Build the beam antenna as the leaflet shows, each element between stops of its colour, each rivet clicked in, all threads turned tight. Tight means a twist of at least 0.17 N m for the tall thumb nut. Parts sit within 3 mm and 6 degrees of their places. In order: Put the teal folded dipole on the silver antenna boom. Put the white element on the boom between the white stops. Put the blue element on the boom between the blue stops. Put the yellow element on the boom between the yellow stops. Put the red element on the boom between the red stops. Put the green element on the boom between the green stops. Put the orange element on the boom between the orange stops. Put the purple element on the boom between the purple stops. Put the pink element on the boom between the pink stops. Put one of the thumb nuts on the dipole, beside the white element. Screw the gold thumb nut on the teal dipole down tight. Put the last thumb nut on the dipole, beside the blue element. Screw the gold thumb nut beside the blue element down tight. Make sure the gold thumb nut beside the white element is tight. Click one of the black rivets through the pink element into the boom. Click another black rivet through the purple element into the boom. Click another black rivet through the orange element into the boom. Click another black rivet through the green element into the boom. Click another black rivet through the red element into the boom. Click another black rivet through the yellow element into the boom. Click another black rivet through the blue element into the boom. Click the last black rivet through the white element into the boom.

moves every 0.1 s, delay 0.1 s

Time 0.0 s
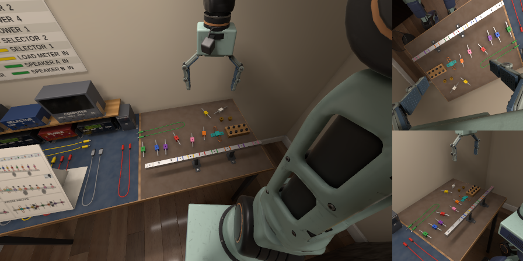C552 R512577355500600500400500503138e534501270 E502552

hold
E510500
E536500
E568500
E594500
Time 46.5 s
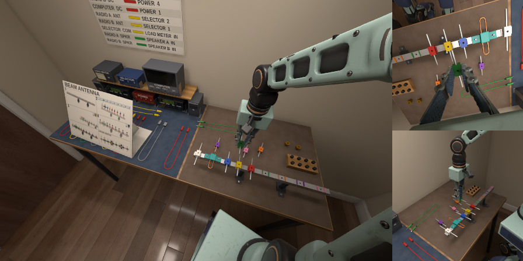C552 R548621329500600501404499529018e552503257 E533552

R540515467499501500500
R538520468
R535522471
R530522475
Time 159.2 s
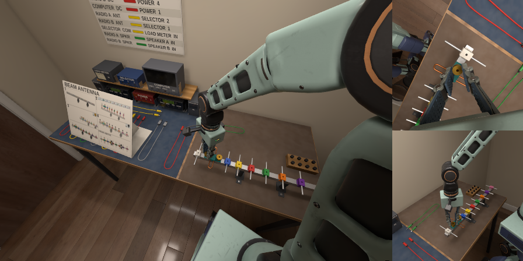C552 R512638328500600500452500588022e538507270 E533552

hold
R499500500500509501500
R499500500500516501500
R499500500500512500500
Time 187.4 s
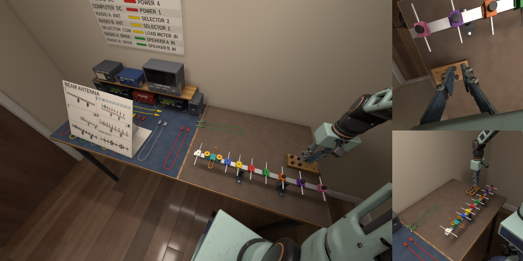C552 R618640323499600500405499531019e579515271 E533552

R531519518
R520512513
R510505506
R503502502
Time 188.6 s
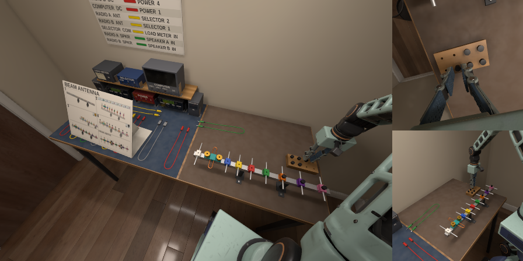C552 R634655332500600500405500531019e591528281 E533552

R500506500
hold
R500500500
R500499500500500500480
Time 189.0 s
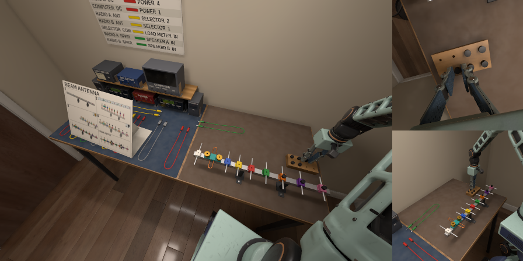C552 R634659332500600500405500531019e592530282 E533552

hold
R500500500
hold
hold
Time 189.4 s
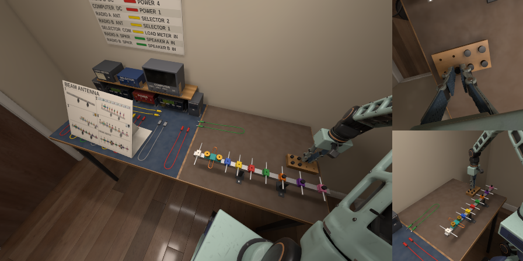C552 R634659332500600500405500531014e592529282 E533552

hold
hold
hold
R500490500
R499477500
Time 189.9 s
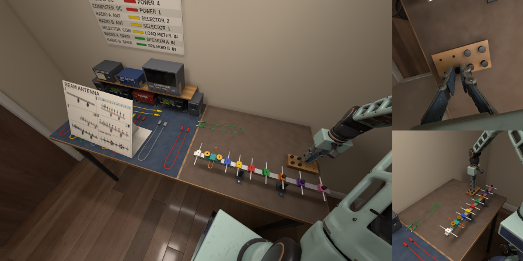C552 R634659332500600500405500531013e592529282 E533552

R496463499
R493455497
R487453495
R482455493
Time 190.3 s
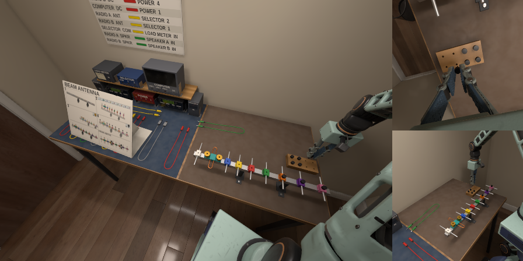C552 R633647332500600501405500531013e587522277 E533552

R474459491
R467465488
R461475486
R457484484
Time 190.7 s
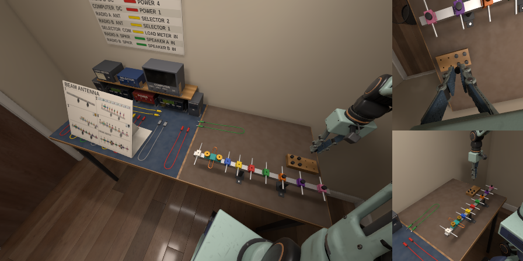C552 R621627328500600501405500531013e575511268 E533552

R453492483
R452498483
R452502483
R454505483
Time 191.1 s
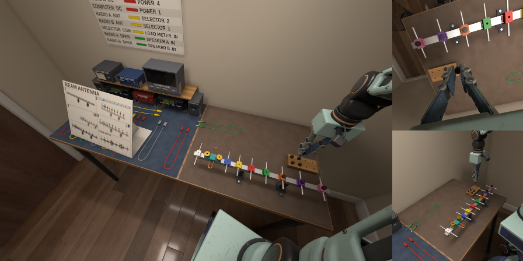C552 R604622321501600501405500531013e562504257 E533552

R453507483
R455509484
R461511485
R468512488
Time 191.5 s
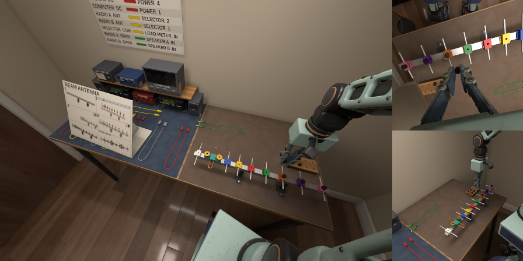C552 R582625313501600500405501531013e552501249 E533552

R480513493
R492512498
R498507499
R500502500
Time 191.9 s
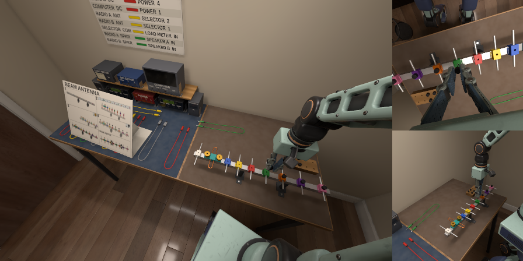C552 R572630309500600500405500531013e550501248 E533552

hold
hold
hold
R500504500
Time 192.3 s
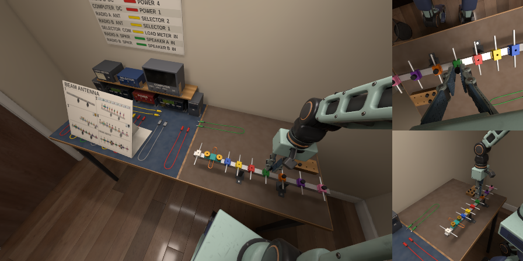C552 R572631309500600500405500531013e551501248 E533552

R500508501
R500510501
R500509500
R500509500
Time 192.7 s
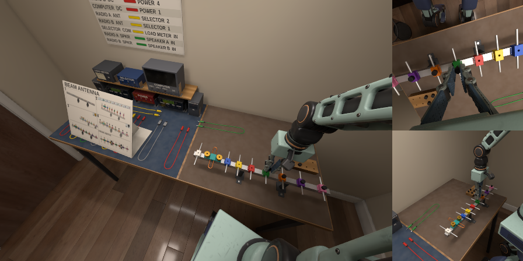C552 R572634309500600500405500531013e552501251 E533552

R500510500
R500510500
R500509500
R500509500
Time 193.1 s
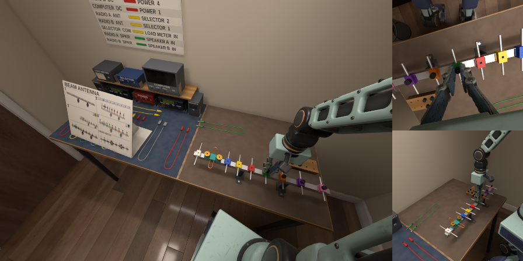C552 R572638309500600500405500531013e554502254 E533552

R500509500
R500512500
R500513500
hold
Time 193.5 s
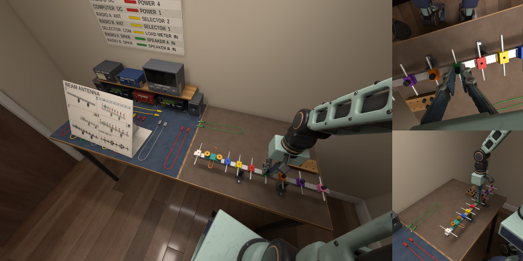C551 R572639310500600500405500531013e555503256 E533552

hold
R500506500
R500500500
R500499500
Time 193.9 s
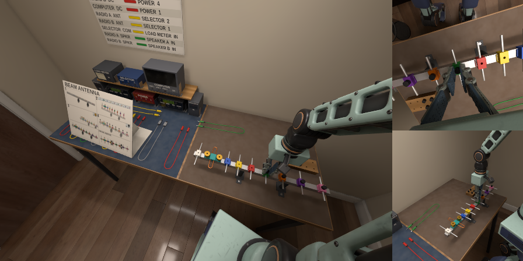C552 R572639309500600500405500531013e555502255 E533552

hold
hold
R500499500500500500510
R500499500500500500506
hold
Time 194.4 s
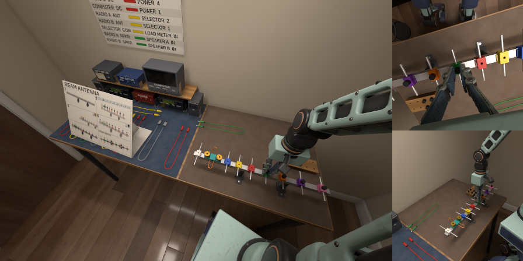C552 R572639309500600500405500531013e554502255 E533552

hold
R500495500
R500485500
R504475501
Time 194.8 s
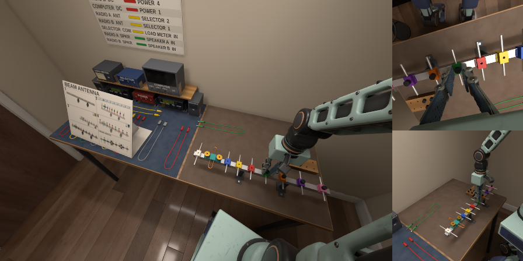C552 R572638309500600500405500531019e554502254 E533552

R511469504
R521476507
R532491511
R541505514
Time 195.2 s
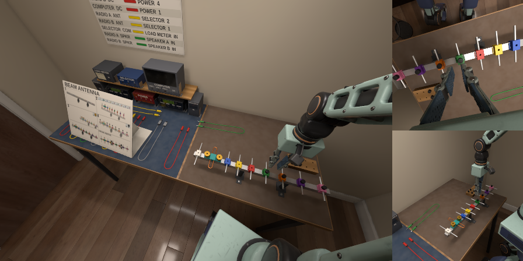C552 R577627311500600500405500531019e551501248 E533552

R544516514
R544521514
R543524514
R542525514
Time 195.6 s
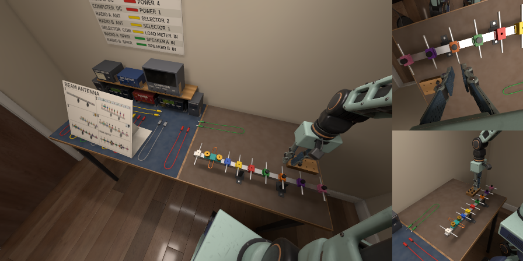C552 R592631316499600500405499531019e562505259 E533552

R541525513
R539524513
R538524513e530522518
R533521511e526520514
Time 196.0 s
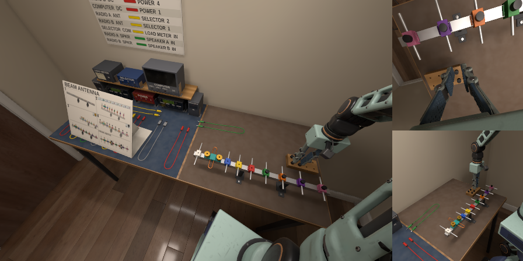C552 R612643323499600500405499531019e576513270 E533552

R523515508e517514509
R513507505e509507506
R505503502e503502502
hold
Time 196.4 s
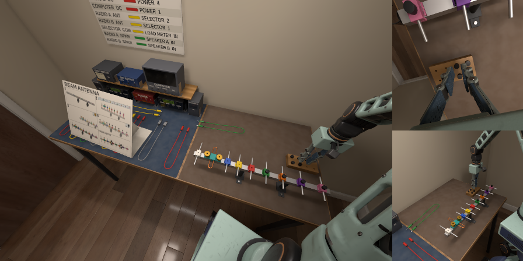C552 R623649326499600500405499531019e584520275 E533552

hold
hold
R500507500
R500514500
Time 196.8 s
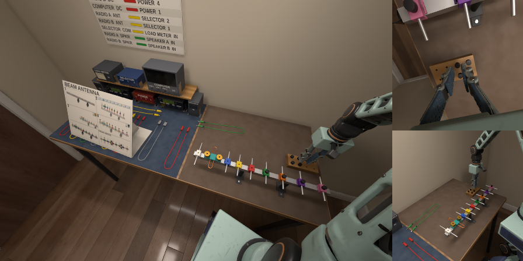C552 R623650327500600500405500531019e585520275 E533552

R500516500
R500515500
R500513500
R500510500
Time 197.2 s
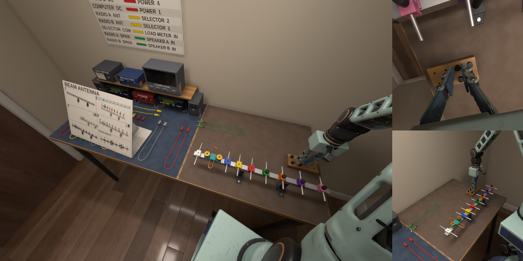C552 R623656327500600500405500531019e587523278 E533552

R500505500
R500502500
hold
R500500500500499499480
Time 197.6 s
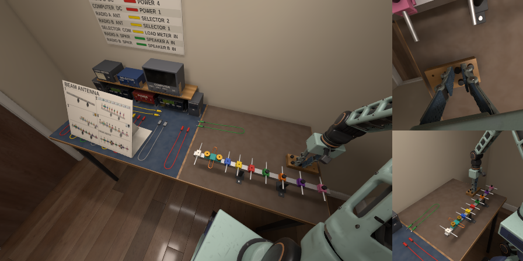C552 R624659327500600500405500531019e588524279 E533552

hold
R500500500500500500500
hold
hold
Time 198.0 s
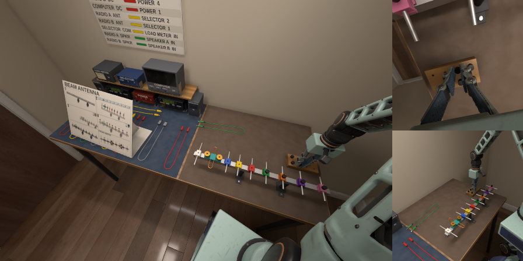C552 R624659327500600500405500530013e587524279 E533552

hold
hold
hold
R500489500
R500476500
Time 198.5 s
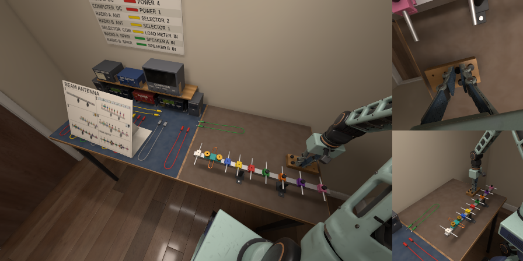C552 R623658326500600500405500530013e588524279 E533552

R498463499
R496455499
R489452498
R480455496
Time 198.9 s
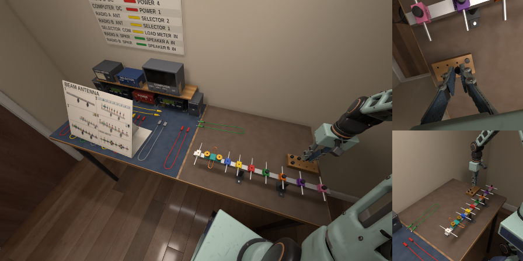C552 R622641326501600501405500530013e582517273 E533552

R468465494
R459475492
R454486491
R450494491
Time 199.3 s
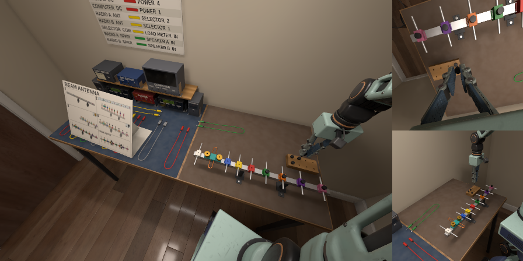C552 R608627323501600501405501530013e569508263 E533552

R450499491
R450500491
R450500491
R449501490
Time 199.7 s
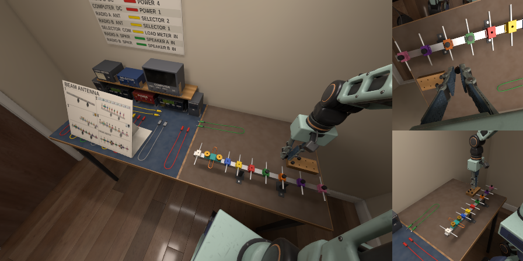C552 R589627320501600500405501530013e558503256 E533552

R449502490
R452503491
R459504493
R470505495
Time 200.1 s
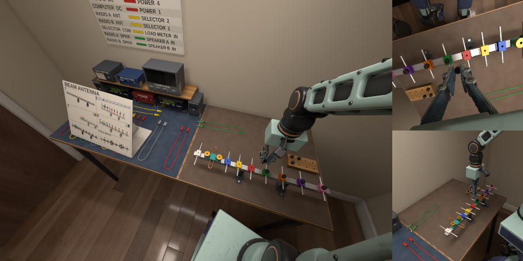C552 R564628315501600500405501530013e550501249 E533552

R484508497
R493510499
R498507500
hold
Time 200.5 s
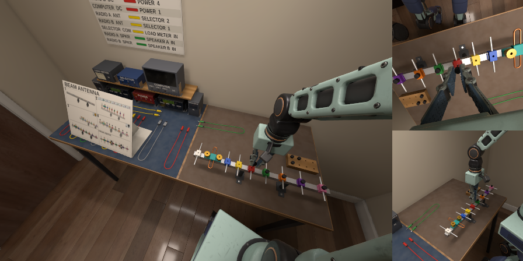C552 R558631313500600500405501530013e549501249 E533552

hold
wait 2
R501504500
R501508500
R501510500
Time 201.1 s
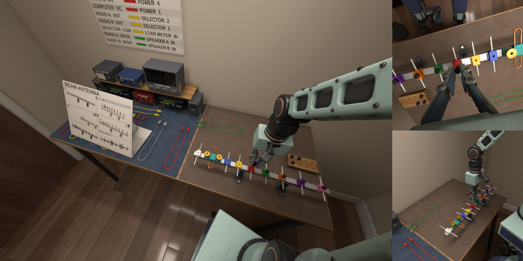C552 R558632313500600500405500530013e549501250 E533552

R500509501
R499509500
R500509500
R500509500
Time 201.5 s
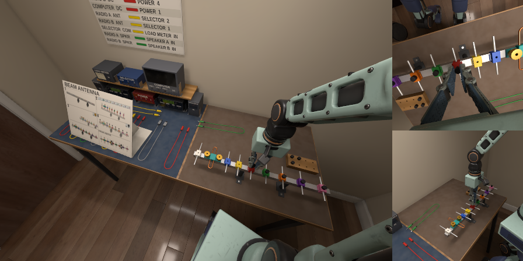C552 R558636314500600500405500530013e551502254 E533552

R500509500
R500510500
R500509500
R500511501
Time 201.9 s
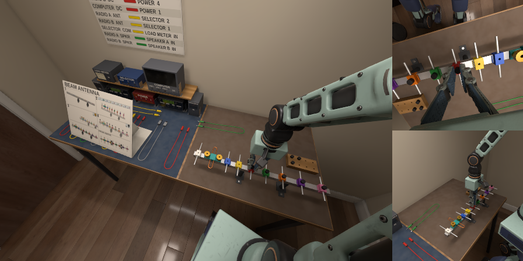C552 R558639314500600500405500530013e552503257 E533552

R500512501
hold
hold
R500505500
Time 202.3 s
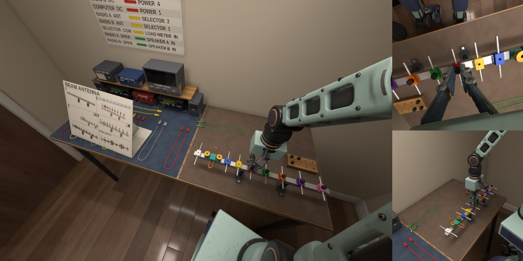C551 R558640314501600500405501530013e552503258 E533552

R500500500
R500498500
hold
hold
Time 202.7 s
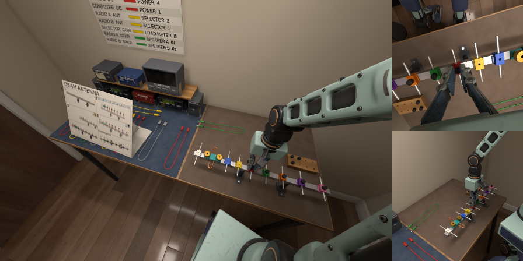C552 R558639313500600500405500530013e552503256 E533552

R500500500
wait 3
R500500500500500500510
R500500500500500500506
hold
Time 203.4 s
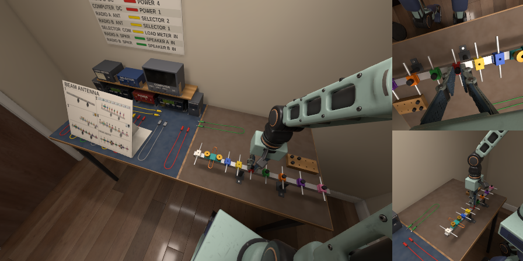C552 R558640313500600500405500530019e552503257 E533552

hold
R500499500
R500491500
R501479501
R508471502
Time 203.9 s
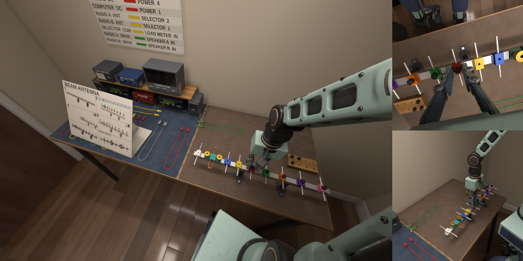C552 R558638313500600500405500530021e551502255 E533552

R517470504
R531479509
R542494513
R549507515
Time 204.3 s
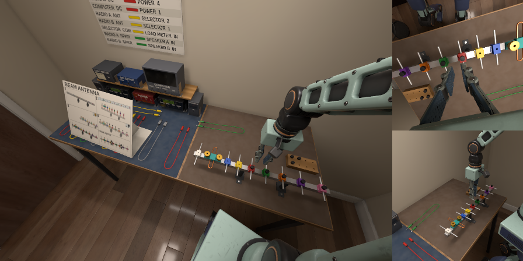C552 R566626316500600501405500530019e550501249 E533552

R548513514
R547517513
R547519514
R546521514
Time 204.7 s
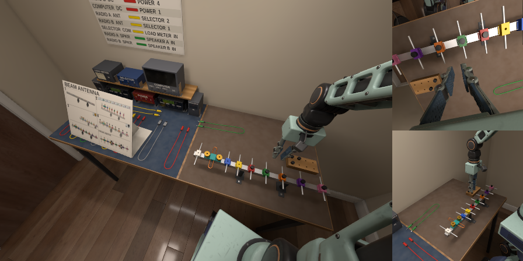C552 R586631322500600500405500530019e560505260 E533552

R545521513
R545521513
R545521514
R544520514
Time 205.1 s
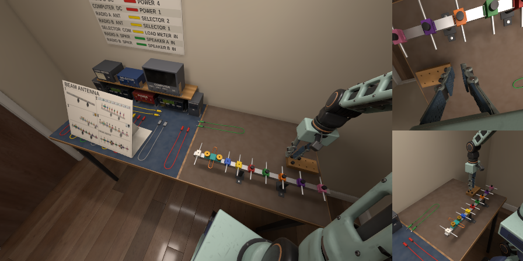C552 R606640328500600500405500530019e573512271 E533552

R542519513
R534516510
R522511506
R511505503
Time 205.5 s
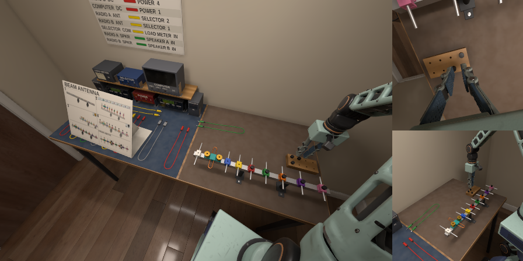C552 R623648334499600500405500530019e585522278 E533552

R504501501
hold
hold
R500507500
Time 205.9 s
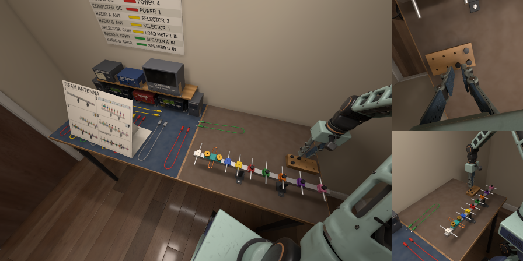C552 R626650335500600500405500530019e587523279 E533552

R500514500
R500517500
R500515501
R499513500
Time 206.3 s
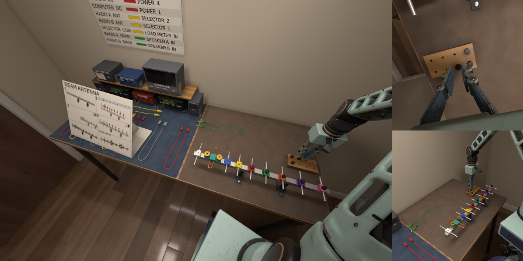C552 R626654335500600500405500530019e588526281 E533552

R500510501
R500506500
hold
hold
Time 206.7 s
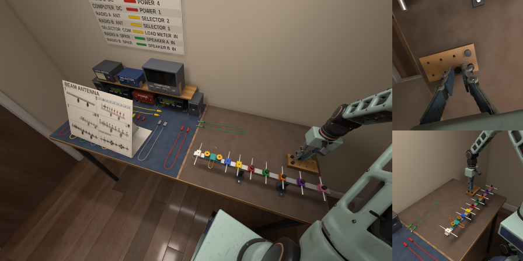C552 R626659335500600500405500530019e589528283 E533552

R500499500500500500480
hold
hold
hold
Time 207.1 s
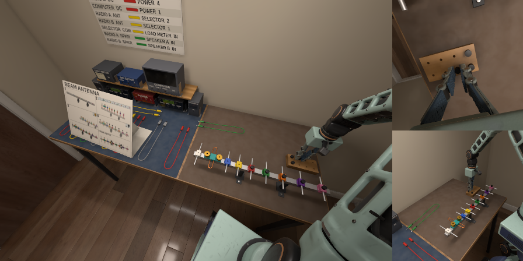C552 R626659335500600500405500530014e589528283 E533552

hold
hold
hold
hold
R499490500
